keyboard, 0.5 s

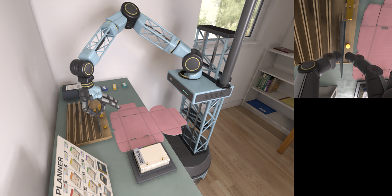R -272 586 728, 11 99 3, 92 -11 37, 8, tips 0 -16 176, 30 125 157, 0 14 178, -30 125 157. Base. Camera 717, 2 55 84, 100 -3 0

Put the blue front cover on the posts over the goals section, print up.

> f14 x1
